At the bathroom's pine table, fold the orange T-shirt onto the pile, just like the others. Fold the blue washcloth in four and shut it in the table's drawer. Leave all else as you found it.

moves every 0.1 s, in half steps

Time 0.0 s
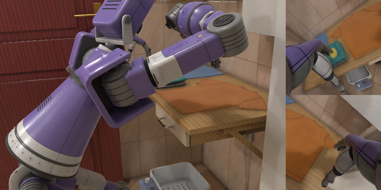C520 R554573528500600500594500535096t515488623i521606624m504606625r487607622e556532448 L492582618500600500406500465096t515512623i521394624m504394625r487393622e418586602

hold
hold
L503504497
L510510493498502501500e506508500
L518516489496504499500e513514501
L525520485496506499500e517518502
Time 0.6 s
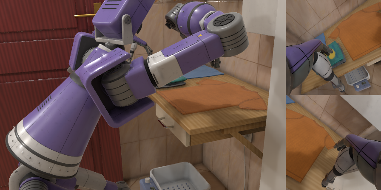C520 R554573528500600500594500535096t515488623i521606624m504606625r487607622e556532448 L495584616500600498406499467096t515512623i521394624m504394625r487393622e419587602

L530526479493510498500e523520502
L538528473493512498500e528524503
L547530466493512498500e534526503
L553530458493516498500e542526503
L558528449493520498500e549528503
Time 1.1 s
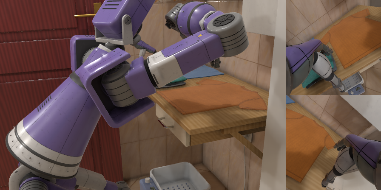C520 R554572528500600500594500535096t515488623i521606624m504606625r487607622e556532448 L506592607500600492402499479096t515512623i521394624m504394625r487393622e427593603

L563524441493522498500e553526504
L567522434495522497500e559524504
L568518429497524497500e563520503
L564512424499526496500e563514503
L559508421501528496500e565508503
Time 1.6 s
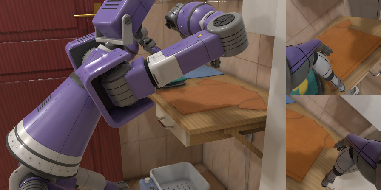C520 R554573528500600500594500535096t515488623i521606624m504606625r487607622e556532448 L523596588500599490400500501096t515512623i521394624m504394625r487393622e443598604

L557504420503528497500e565504503
L549502422503526497500e565498501
L542500428505524496500e556494501
L534500435508522498500e550490501
L528498443508520498500e546486500
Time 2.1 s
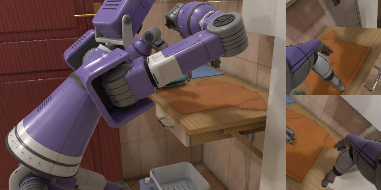C520 R554572528500600500594500535096t515488623i521606624m504606625r487607622e556532448 L534597569499600496403500524096t515512623i521394624m504394625r487393622e459597604

L521498449506518498500e537488500
L516500460506514498500e529488500
L511500472504510499500e521490500
L507500479502506499500e515494500
hold
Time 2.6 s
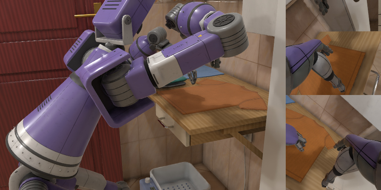C520 R554573528500600500594500535096t515488623i521606624m504606625r487607622e556532448 L538597561500600500406500533096t515512623i521394624m504394625r487393622e467594604

hold
hold
R516510504500502500500t500501500r500497500 L503502495500498500500t500499500i500501500r500503500
R531518506500504500500t500507502i500496501m500498500r500494500 L505506488500494500500t500492502i500504501m500502500r500506500
R544526509500506500500t500502501i500498501r500498500 L506508484500490500500t500498501i500501501r500502500
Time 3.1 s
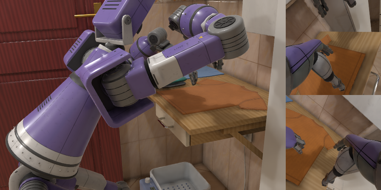C520 R558575529500600500594500533096t515491624i521603625m504605625r488602622e556534448 L538598559500600500405500530096t515508624i521397625m504395625r488397622e468594604

R551528511500506500500t500505501i500495501m500495500r500495500 L507510479500486500500t500495501i500505501m500505500r500505500
R555534512500506500500t500504500i500495500m500495500r500496500 L508510477500486500500t500496500i500506500m500505500r500504500
R561536512502506499500i500494500m500495500 L510512476500484500500t500494500i500504500m500505500r500505500
R566538513502508499500i500496500m500495500r500495500e506520507 L510514476500484500500t500496500m500505500r500505500
R571540516499508498500t500504500i500495500m500495500r500495500 L509514473500482500500t500496500i500503499m500505500r500505500
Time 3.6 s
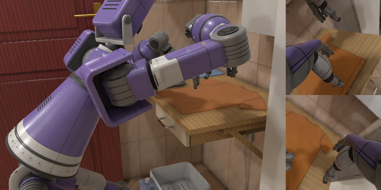C520 R574584532500600500596500527086t515496624i521596625m504598625r488596622e558540449 L540601553500600500401500517085t515502624i521402625m504402625r488404622e473596601

R571542518499508498500t500507500i500495500m500495500r500495500 L510514470500482500500t500496500i500505500m500505500r500505500
R573544515500510500500t500496499i500495500m500495500r500495500 L513516472500482500500t500495500i500505500m500505500r500505500e528504488
R575544515502510499500t500492498i500495500m500495500r500495500 L511516472500482500500t500495500i500506500m500505500r500505500e528500488
R575544517501508498500i500495500m500495500r500495500 L510514470500482500500t500495500m500505500r500505500e528496490
R573542517501508498500i500495500m500495500r500495500 L511514472501482498500t500495500i500505500m500505500r500505500e529488492
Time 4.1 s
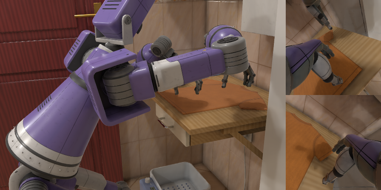C520 R593596536500600500598501519081t515493624i521588625m504590625r488589622e560548455 L543605546500600500400500499070t515495624i521411625m504410625r488411622e481597598

R571542516502508499500i500495500m500495500r500495500 L511514472501482498500t500496500i500506500m500505500r500505500e528484494
R568540514500510500500i500496500m500495500r500495500 L510514475500482500500t500496500m500505500r500505500e528488490
R564536513501508498500i500495500m500495500r500495500 L510512476498484501500t500496500i500505500m500505500r500505500e527494486
R558534513501506498500i500495500m500495500r500495500 L508512477500486500500t500496500i500505500m500505500r500505500e527496486
R553532512501506498500i500495500m500495500r500495500 L507510479500486500500t500496500i500505500m500505500r500505500e526494489
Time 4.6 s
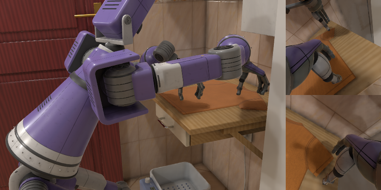C520 R610606539499600500599501512075t515492624i521580625m504583625r488581622e559555464 L546608539500600500401500484056t515489624i521419625m504417625r488419622e488595595

R546526510499506498500i500495500m500495500r500496500 L507508481500488500500t500496500i500505500m500505500r500504500e522492490
R538520508499506498500i500497500m500495500r500497500 L505508486500490500500t500496500m500505500r500503500e517492493
R521512507t500511502i500496500m500498500 L502504493t500496500i500502500
R507504502502500499500t500523502i500491499m500496499 L501502498t500493500i500504500
Rt500506500i501500500m500499500 Lt500499500i500501500
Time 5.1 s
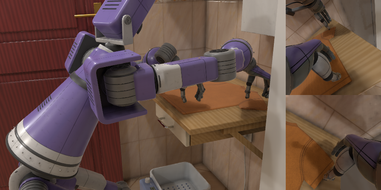C520 R617609540500600500600500510053t515506626i521572625m504577625r488577622e557558471 L547609537500600500402500479043t515482624i521424625m504423625r488423622e492593593

R500500500t500504499i500503500 Lt500495500i500503500m500502500
Rt500503499 Lt500502500i500499500m500501500
Rt500510499
Rt500507500i500499500 Lm500499500
R501500496t500513499i500492499m500496499 L499500498 B500500501
